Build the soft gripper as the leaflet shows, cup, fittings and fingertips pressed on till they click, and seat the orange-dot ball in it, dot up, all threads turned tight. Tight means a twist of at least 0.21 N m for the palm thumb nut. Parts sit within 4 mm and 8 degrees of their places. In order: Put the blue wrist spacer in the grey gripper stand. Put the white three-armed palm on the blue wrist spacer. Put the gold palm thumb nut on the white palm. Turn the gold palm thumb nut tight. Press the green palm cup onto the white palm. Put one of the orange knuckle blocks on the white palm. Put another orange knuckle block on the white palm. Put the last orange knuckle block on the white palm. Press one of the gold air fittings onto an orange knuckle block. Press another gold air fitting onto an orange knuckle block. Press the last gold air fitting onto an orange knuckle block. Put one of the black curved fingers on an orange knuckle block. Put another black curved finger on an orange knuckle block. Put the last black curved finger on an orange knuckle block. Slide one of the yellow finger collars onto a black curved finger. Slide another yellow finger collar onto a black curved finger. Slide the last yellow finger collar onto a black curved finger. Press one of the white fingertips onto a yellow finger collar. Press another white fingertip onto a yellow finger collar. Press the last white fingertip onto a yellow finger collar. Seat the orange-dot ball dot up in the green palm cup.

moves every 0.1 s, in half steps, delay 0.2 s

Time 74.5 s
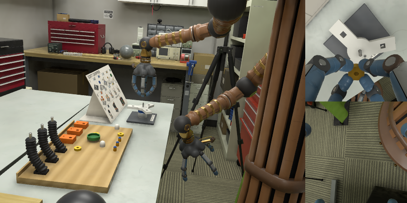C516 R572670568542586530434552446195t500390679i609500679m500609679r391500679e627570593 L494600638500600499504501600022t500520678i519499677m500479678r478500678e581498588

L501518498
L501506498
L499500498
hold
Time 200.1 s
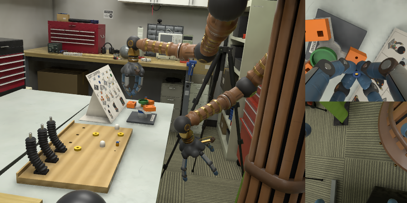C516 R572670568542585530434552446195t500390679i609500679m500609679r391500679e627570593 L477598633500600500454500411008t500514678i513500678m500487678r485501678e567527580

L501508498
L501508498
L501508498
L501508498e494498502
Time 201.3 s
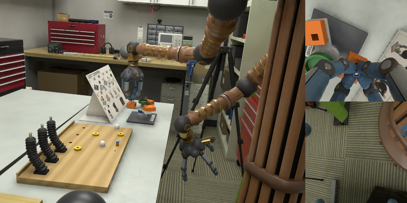C516 R572670568542585530434552446195t500390679i609500679m500609679r391500679e627570593 L477605633500600500454500411008t500514678i513500678m500487678r485501678e566530579

L501508498
L501506498
L501506498
L502508499t500488493i483501489m498516490r516499491
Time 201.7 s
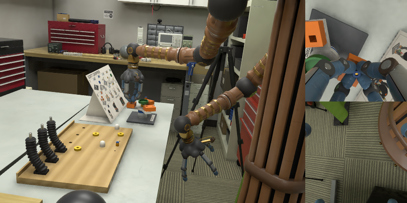C516 R572670568542585530434552446195t500390679i609500679m500609679r391500679e627570593 L477608633500600500454500411008t500514678i513500678m500487678r485501678e566531578

L502506499
hold
L501498498
hold
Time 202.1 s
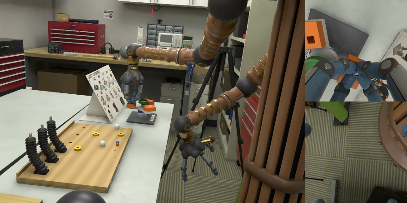C516 R572670568542585530434552446195t500390679i609500679m500609679r391500679e627570593 L477610633500600500454500411008t500514678i513500678m500487678r485500678e565532578

hold
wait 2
L501502498
L501504498
L500504500
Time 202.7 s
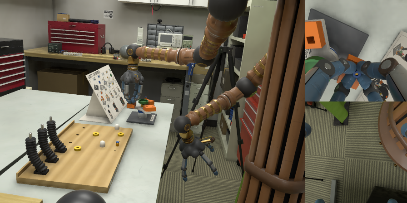C516 R572670568542585530434552446195t500390679i609500679m500609679r391500679e627570593 L477610633500600500454500411008t500514678i513500678m500487678r485500678e565532578

L500504500
L501508498
L501510498
L502512499
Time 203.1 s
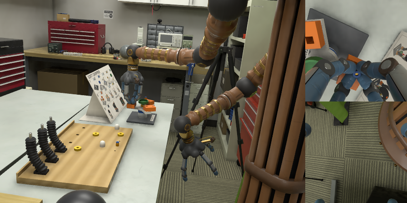C516 R572670568542585530434552446195t500390679i609500679m500609679r391500679e627570593 L477610633500600500454500411008t500514678i513500678m500487677r485501678e565532578

L502514499
L501516498
hold
L502516499i482500489m500517490r517499490
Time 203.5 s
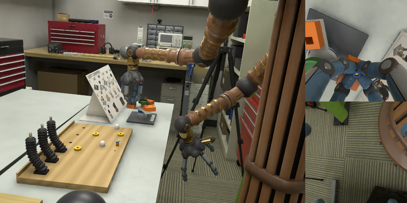C516 R573670568542585530434552446195t500390679i609500679m500609679r391500679e627570593 L477611633500600500455500411007t500514678i513500678m500487677r485501678e565532577

hold
hold
L502508499
L502504499
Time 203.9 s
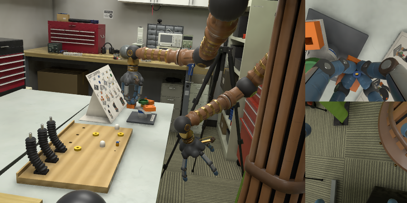C516 R573670568542585530434552446195t500390679i609500679m500609679r391500679e627570593 L477611633500600500455500411007t500514678i513500678m501487677r486501677e565533577

L502502499
L502498499
hold
hold
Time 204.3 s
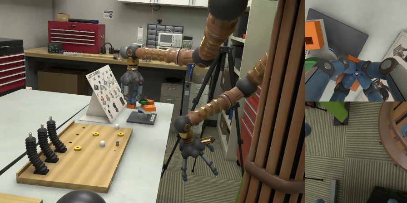C516 R572670568542585530434552446195t500390679i609500679m500609679r391500679e627570593 L477611633500600500455500411008t500514678i513500678m501487677r486501677e565533577

hold
L501498498
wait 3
Lt500493496i489500494m500511494r510500494
L501500498t500499499i498500499m500502499r502500499
Lt500501500i501500500m500499500r499500500
Lt500501500i501500500m500499500r499500500
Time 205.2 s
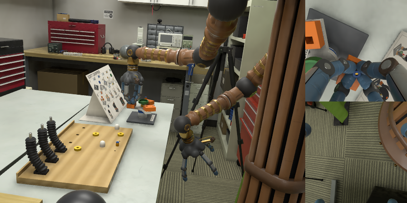C516 R572670568542585530434552446195t500390679i609500679m500609679r391500679e627570593 L477611633500600500454500411008t500514678i513500678m501487677r485501677e565533577

Lt500502500i502500500m500498500r498500500
Lt500502500i502500500m500498500r498500500
Lt500508500i509500500m500491500r492500500
Li509500500r491499500
Lm500493501r494499501
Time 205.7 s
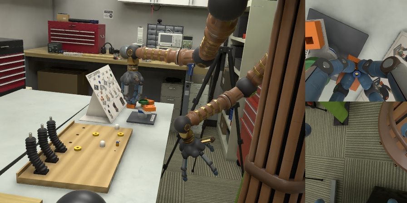C516 R572670568542585530434552446195t500390679i609500679m500609679r391500679e627570593 L477611633500600500454500411014t500517679i516500678m501484678r483501678e565533577

Li503500501r498499501
Lm499498501
Lm499498501r500500501
L502496499m499498501
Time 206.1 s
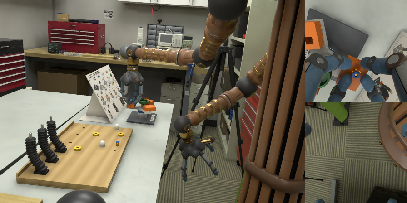C516 R572670568542585530434552446195t500390679i609500679m500609679r391500679e627570593 L477611633500600500454500411028t500524679i524500678m501477678r475500678e565533577

L502494499
L501488498
L501478498
L501466496500498500500m501500500
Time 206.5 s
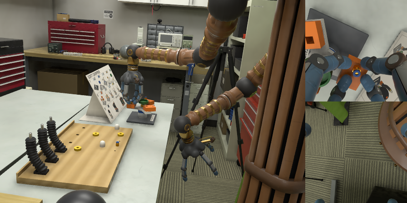C516 R572670568542585530434552446195t500390679i609500679m500609679r391500679e627570593 L477610633500600500454500411030t500525679i525500679m500475679r475500679e565532577

L501456487500490500500
L500454471500482500500
L500466448500474500500e520492503
L498480428500470500500e522500498
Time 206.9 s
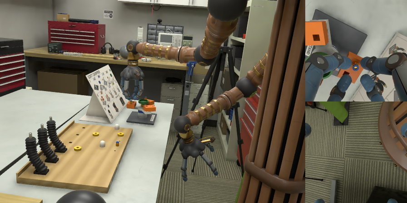C516 R572670568542585530434552446195t500390679i609500679m500609679r391500679e627570593 L477604632500600500458500409030t500525679i525500679m500475679r475500679e567531578

L496492414498466501500e519510493
L494502408498464501500e516516489
L494508406498462499500e512516490
L496510407498462499500e508514491
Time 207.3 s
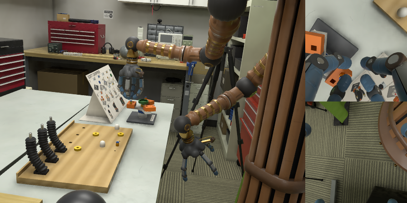C516 R573670568542585530434552446195t500390679i609500679m500609679r391500679e627570593 L476599615499600501482501402030t500525679i525500679m500475679r475500679e573531577

L494512408498464499500e506512492
L494512408498464501500e504510493
L496514407498462501500
L496514407498462499500
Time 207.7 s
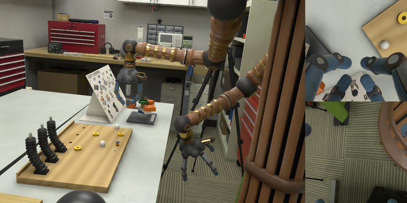C516 R572670568542585530434552446195t500390679i609500679m500609679r391500679e627570593 L474601595500600501511501401030t500525679i525500679m500475679r475500679e577534575

L494512408498462499500
L495512410500464500500e491504498
L497512409500464500500e490502501
L497510409498464499500e484504501
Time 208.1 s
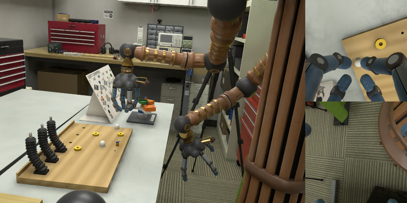C516 R572670568542585530434552446195t500390679i609500679m500609679r391500679e627570593 L473604574500600501539501408030t500525679i525500679m500475679r475500679e578537573

L495512410498462499500e479506500
L495514410498462501500e477506500
L497516409498464501500e475508499
L495520412500464500500e470508498
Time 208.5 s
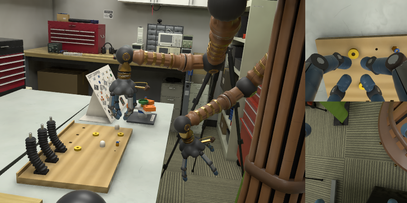C516 R572670568542585530434552446195t500390679i609500679m500609679r391500679e627570593 L472607554500600500564500423030t500525679i525500679m500475679r475500679e575538573

L497528416500464500500e468508497
L498536428498466501500
L500546448498472501500
L499552469500480500500
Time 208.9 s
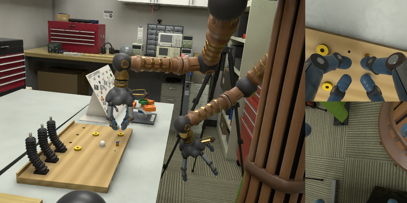C516 R572670568542585530434552446195t500390679i609500679m500609679r391500679e627570593 L471613536500600501583501444030t500525679i525500679m500475679r475500679e569540573

L501552487500490500500
L501546498
L504536499
L502522499
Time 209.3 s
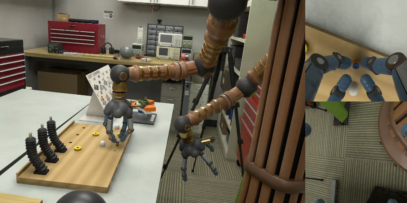C516 R572670568542585530434552446195t500390679i609500679m500609679r391500679e627570593 L470623530500600500589500454030t500525679i525500679m500475679r475500679e565543571

hold
L502500499
hold
hold
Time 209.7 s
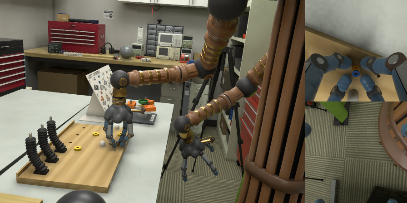C516 R572670568542585530434552446195t500390679i609500679m500609679r391500679e627570593 L470629530500600500589500454030t500525679i525500679m500475679r475500679e566545569

Lt500496500i495500500m500505500r505500500
Lr506500500
Lt500495500i494500500m500505500r506500500
Lt500495500i494500499m500506499r506500499
Lt500495500i494500499m500505499r506500499
Lt500495500i495500500m500505500r506500500
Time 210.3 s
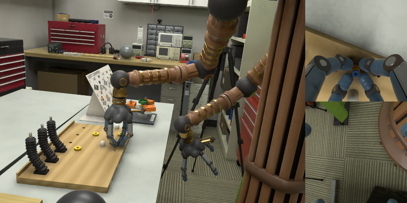C516 R572670568542585530434552446195t500390679i609500679m500609679r391500679e627570593 L470629530500600500589500454021t500520679i520500679m500479679r480500679e566545569

Lt500495500i495500500m500504500r505500500
Lt500499500i499500500m499500500r501500499
Lt500496497i493500495m500506496r508500495
Lt500491494i486500491m500514492r515500491
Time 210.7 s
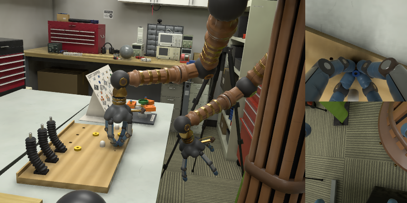C516 R572670568542585530434552446195t500390679i609500679m500609679r391500679e627570593 L470629530500600500589500454011t500515679i515500680m500484679r485500680e566545569

Lt500487492i481500488m500519489r520500488
hold
L502496499t500489493m499516490
L502490499
